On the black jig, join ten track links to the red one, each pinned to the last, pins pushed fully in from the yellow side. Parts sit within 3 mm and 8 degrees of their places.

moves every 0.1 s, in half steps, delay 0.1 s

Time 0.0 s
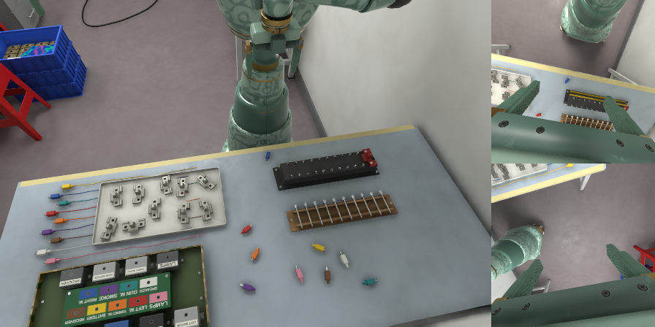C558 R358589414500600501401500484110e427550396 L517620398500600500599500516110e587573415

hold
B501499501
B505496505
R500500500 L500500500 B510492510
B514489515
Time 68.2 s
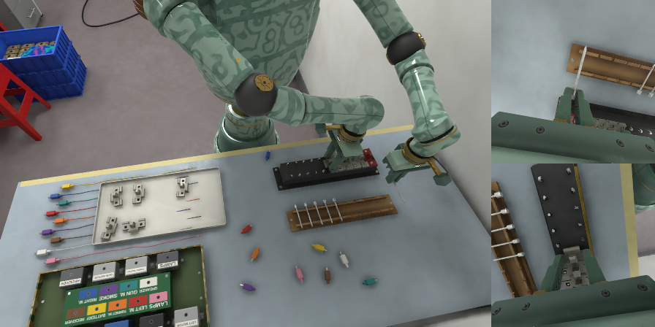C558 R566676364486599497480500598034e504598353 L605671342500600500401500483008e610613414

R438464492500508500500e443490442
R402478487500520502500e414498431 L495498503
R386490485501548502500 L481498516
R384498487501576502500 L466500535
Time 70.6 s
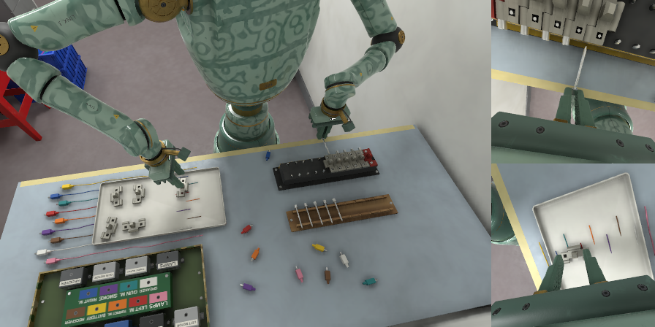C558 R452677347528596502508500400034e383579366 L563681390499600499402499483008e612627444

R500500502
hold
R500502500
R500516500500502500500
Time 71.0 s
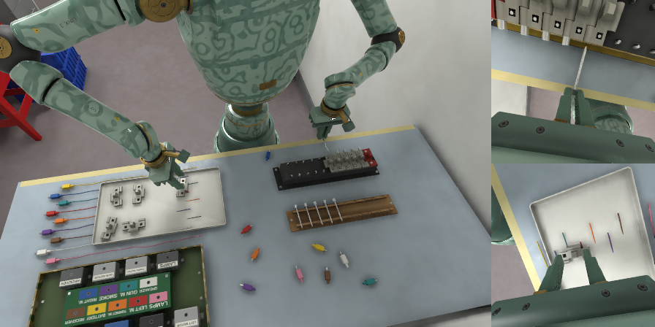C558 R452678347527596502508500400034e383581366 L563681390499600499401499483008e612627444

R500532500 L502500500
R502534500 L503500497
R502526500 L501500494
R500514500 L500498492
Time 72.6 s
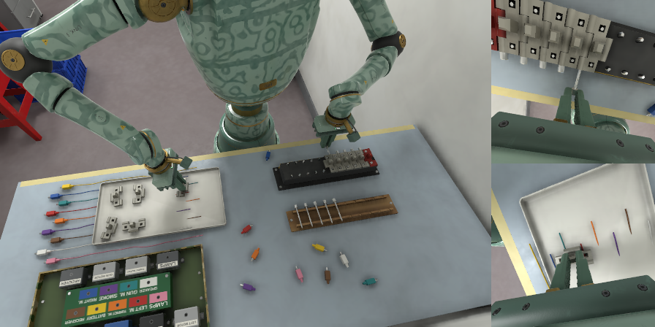C558 R452685347527596502507500400011e384588368 L565681379499600500401499483008e610626436

L505498472
L504498484
L501500494
hold
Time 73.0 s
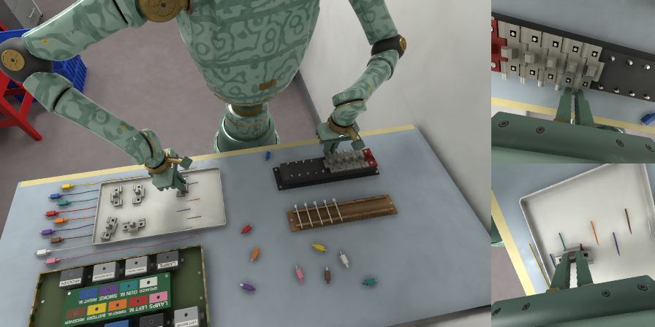C558 R452685347527596502507500400011e384588368 L566681374500600500401499483008e609626433

hold
R500476500 L500498500500500500510
R502450500500498500500 L500498500500500500509
R512428503500480500500
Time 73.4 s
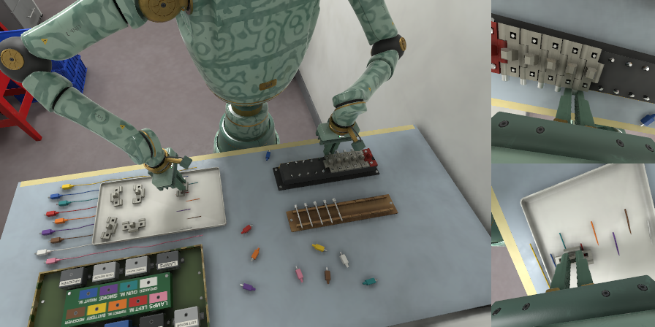C558 R452682347527596502507500400011e384583367 L566681373500600499401500483018e609626433

R525418506502458500500
R541440510502432500500
R550468513502412499500 L500496500
R556488514502402499500e535596482 L500478502
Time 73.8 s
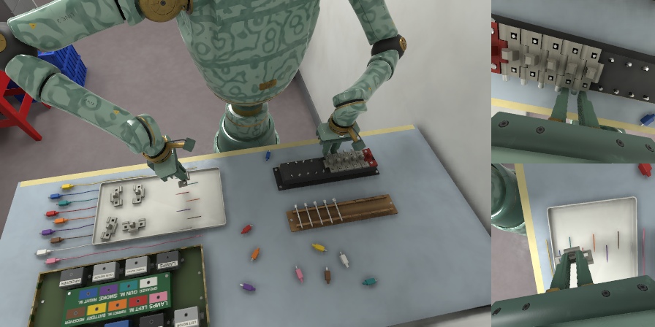C558 R458668349524596512545500411011e385585365 L566681374500600499401499483017e609626433

R557496512502402500500e554592466 L499458498
R557498512502402500500e568578453 L499454465e497486462
R555498512502402500500 L498460427e479486437
R553500509502400500500 L495476398e461486418
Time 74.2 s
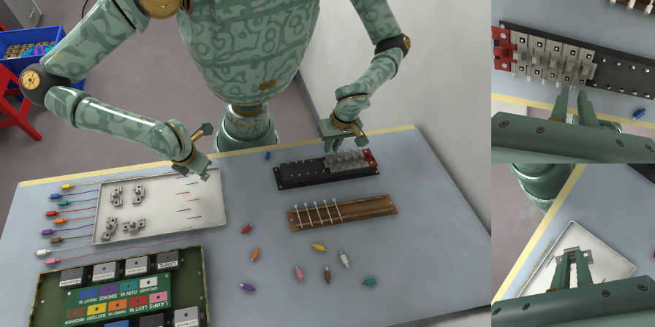C558 R470667351510596526594500465011e399602355 L566673368500600499401499483017e608623425

R554498506500400500500 L496492379e446484412
R554498506500402500500 L496512377500500500500e433486415
R554496506500402500500 L498530388
R554496506502402500500 L498554425
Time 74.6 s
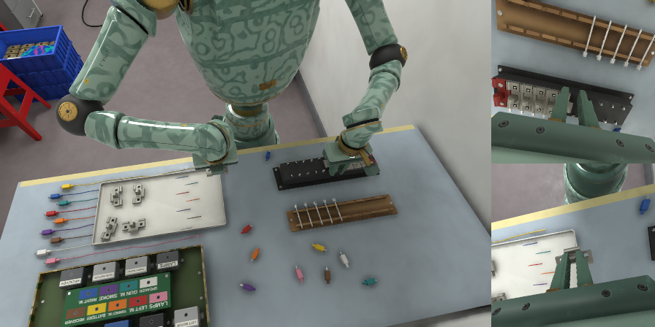C558 R480667352491596526595500530011e414606346 L565672346500600501401500483017e599620410

R555498502502402500500e596478446 L501572465
R557498502500402498500e597468451 L502564490
R559496503500402498500e600458457 L500544498
R562496501500404500500e603456467 L500522502
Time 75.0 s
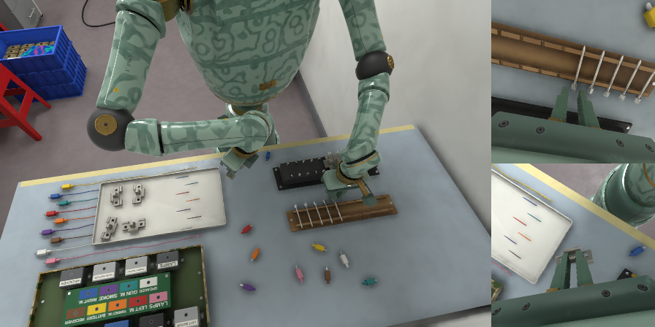C558 R494667353475596511540500592011e441600332 L565686335500600500401500483017e588621403

R564496502500410500500
R559498503502436500500 L501502502
R550498505500466500500
R528498503500486500500
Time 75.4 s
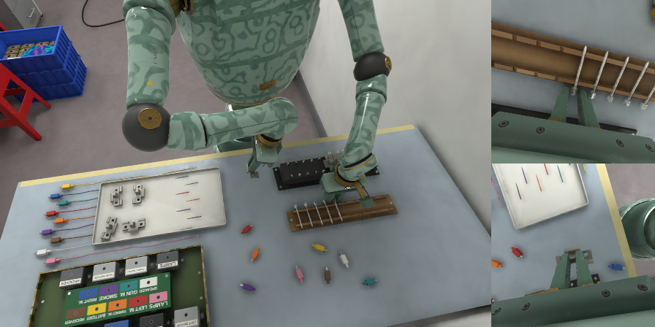C558 R507667354472596495484500599011e459594329 L565688335500600500401500483017e588621404

R508498502
R500498502500500498500
hold
L500500502500500500483
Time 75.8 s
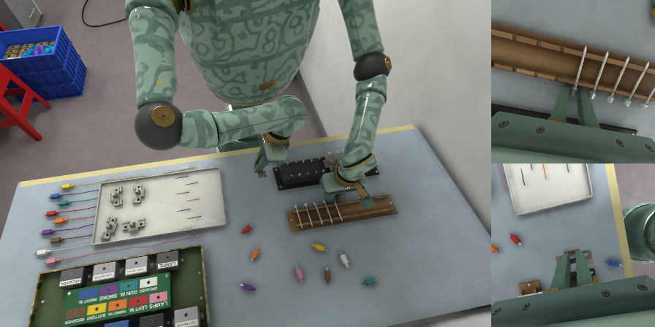C558 R509667354473596494480500598011e460594329 L565688335500600500401500483017e588621404

hold
hold
L500498500
L500496500
L500484500
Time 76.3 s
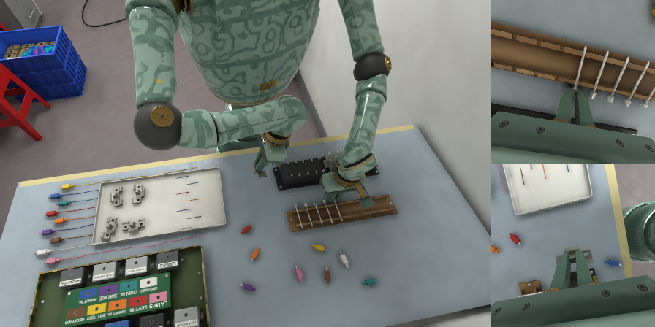C558 R509667354473596494480500598011e460594329 L565688335500600500401500483008e588621404

L502470500
L515452506
R504500501 L534442513
R528500505 L565454521
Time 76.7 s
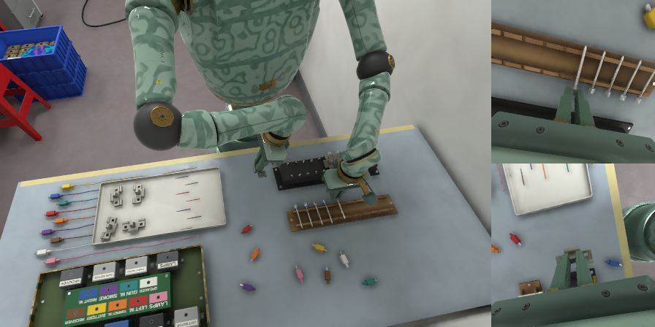C558 R509667354473596494480500598011e460594329 L568680336500600499401500483008e593620405

R555500510 L592472528
R587498516 L606482531
R612498520 L603484533
R625498521 L597484531
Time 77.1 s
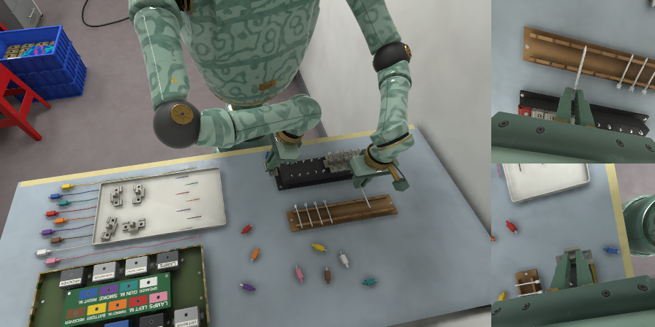C558 R521667356473596495480500598011e471595332 L585674341500600499401500483008e603618411

R626500522 L588486529
R623502521e604506568 L567490521
R611506518 L544492513
R579516514 L521494507
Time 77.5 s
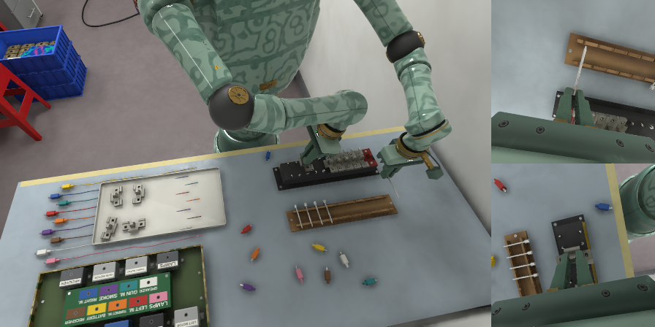C558 R551668361472596495480499598011e501596348 L605672347500600500401500483008e613614420

R542524507 L506498501
R516518502
hold
R500500500
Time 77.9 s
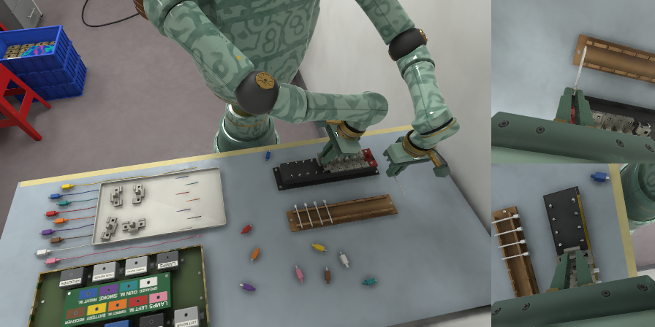C558 R559672363473596494480500598011e506598354 L606671348500600500401500483008e614614420

hold
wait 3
R500504498 L500498502
R499512498500498500500
R498514500
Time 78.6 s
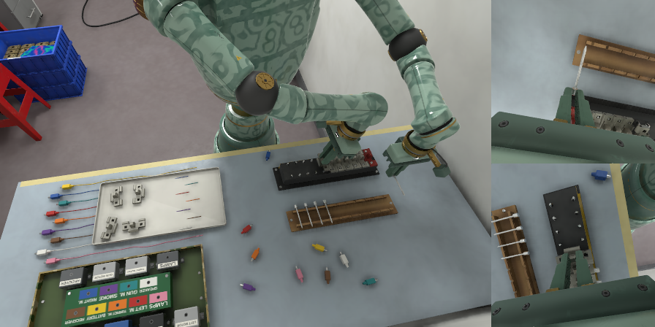C558 R560673362473596494480500598011e506598355 L606671348500600500401500483008e614614420

R500514502
R500512502
R500510500
R500506500
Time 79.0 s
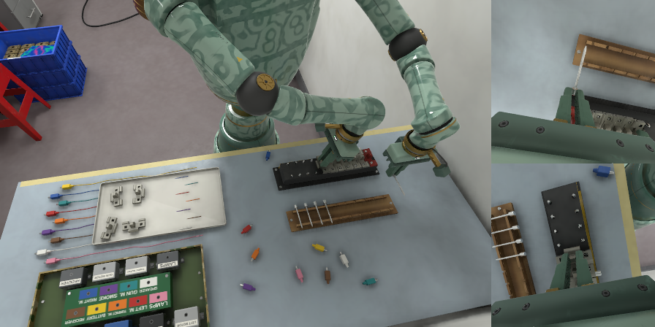C558 R560676363473596494479500598011e506600356 L606671348500600500401500483008e614614420

hold
hold
R500498500
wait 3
R500500500500500500523
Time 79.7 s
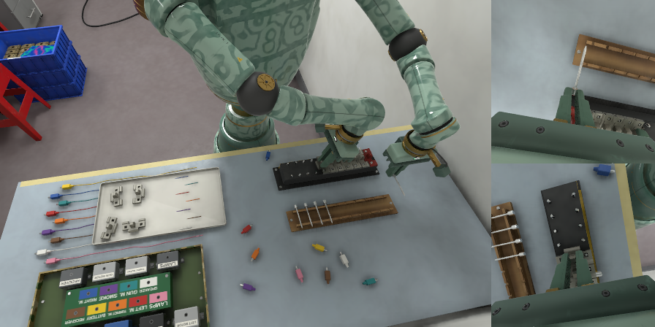C558 R560676363473596494479500598011e506600356 L606671348500600500401500483008e614614420

hold
hold
hold
R496490501
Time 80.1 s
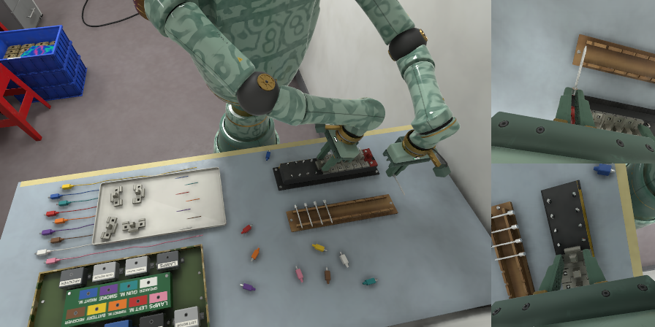C558 R560676362473596494479500598034e506600356 L606671348500600500401500483008e614614420

R488472499
R468462496
R432468491
R401480485 L490500506
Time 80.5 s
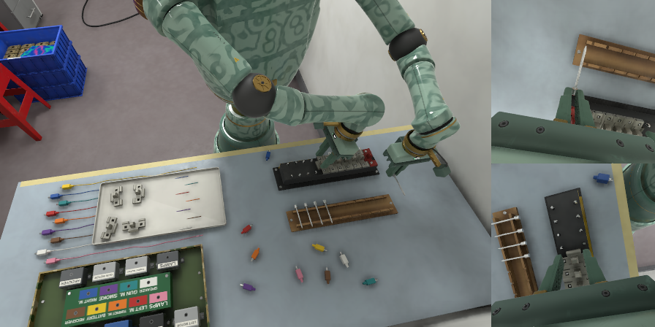C558 R555671362473596494479500598034e499596347 L606671348500600500401500483008e614614420

R383492482500500498500 L473500518
R376498483501500496500e381506439 L452500535
R376500485503500497500 L429500552
R376502485503500497500 L411500564
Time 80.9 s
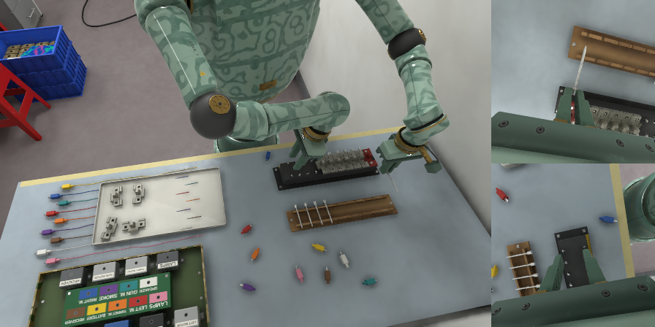C558 R530669358476597494479501598034e474596333 L599671353500600499401500483008e615617425

R376504483501498494500 L404502570
R376504483501498494500 L399502573502500500500
R376502483503500495500 L399502573
R376502483503500495500 L401504574e482524512
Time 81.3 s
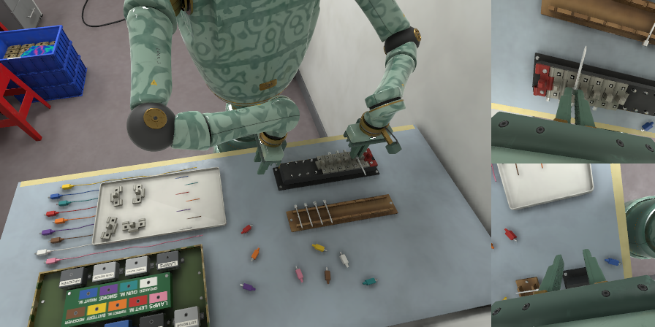C558 R503669354482598495478501598034e445594329 L577671368500600499401500483008e615620431

R376502483501498494500 L402506576e477528511
R376500483501498496500 L417514576e478526515
R378500483501498496500 L450528568e484524529
R378500483501500494500 L476538552502500500500
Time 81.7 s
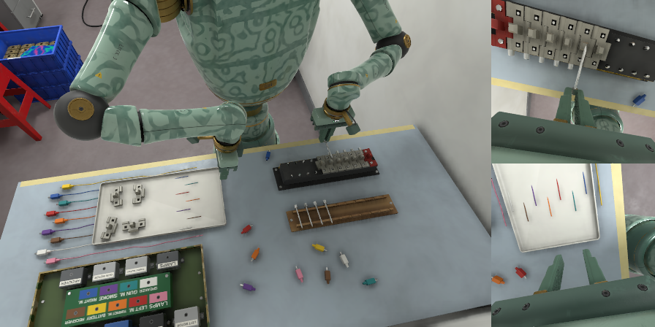C558 R476669350487599497477500597034e414588337 L558674385500600500401500483008e611626436

R378500485501500494500 L493536527
R376502485503498495500 L498528508
R376502483503498495500 L500514500
R376500483501500494500
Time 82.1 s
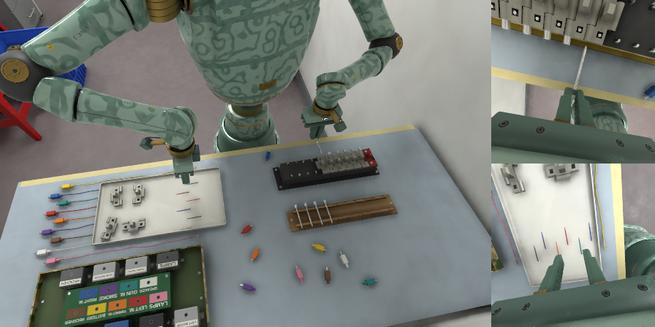C558 R453670346491600498476500597034e394580351 L557680390500600500402500483008e609628439

R378498485501500494500
R378498485501500494500
R378500485501500494500
R382506484501498494500
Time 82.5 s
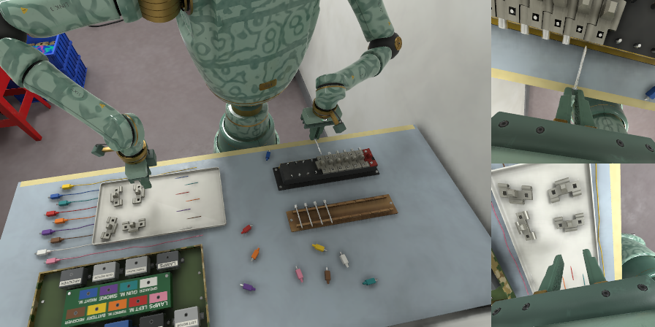C558 R423670342497600499476500597034e378568376 L557681390500600500402500483008e609628439

R390518486501498496500
R412532488e494500515
R450542493
R483538496
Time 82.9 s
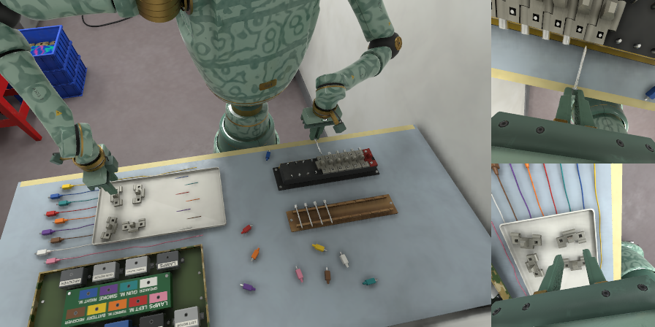C558 R402675338500600500475500597034e377567380 L557681389500600500402500483008e609628440

R496520499
hold
hold
R500498502
